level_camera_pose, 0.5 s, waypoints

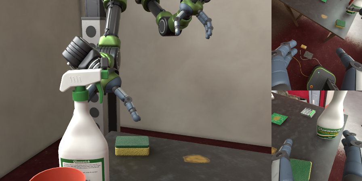R -73 228 636, 11 59 -80, -98 -7 -19, 126, tips 0 -75 146, 12 74 147, -12 74 147. L 216 44 1042, 0 83 -56, -99 -7 -10, 102, tips 0 60 146, 12 -59 147, -12 -59 147. Camera 364, 0 25 97, 100 0 0
R482557409511559420402493481126t500500500i500500500m500500500 L554511511500583444401493490102t500500500i500500500m500500500

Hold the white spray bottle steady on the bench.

R472558402502556417400501498126 L554511511500583444401493490103
